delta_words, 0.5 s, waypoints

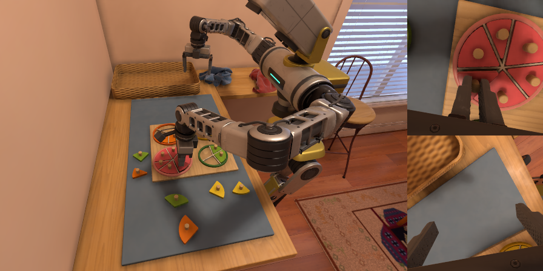R -11 471 1022, 0 100 0, 99 0 -16, 110. L -56 595 537, -12 99 -2, -17 0 98, 11. Base. Camera 1497, 3 66 75, 100 -4 0

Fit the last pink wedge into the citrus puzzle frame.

R right 0 L left 1 down 12 near 1 tipaway 0 close 11 B500500500
